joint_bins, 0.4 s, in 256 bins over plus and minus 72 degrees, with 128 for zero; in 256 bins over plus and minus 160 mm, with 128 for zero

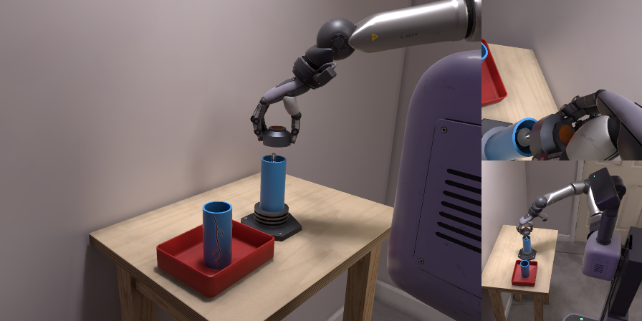R joints 141 59 42 115 102 43 -166, 491 -151 187, 0 0 -100, 84 55 0, 46, tips 14 9 105, 18 67 106, 3 68 106, -10 64 102. Torso joints 784. Base. Camera -56 356 380, 75 -58 -31, -61 -79 1

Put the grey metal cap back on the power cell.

127 127 128 130 126 126 130 100 128 128 128 128 128 128 128 128 128 128 128 128 128 128 128 128
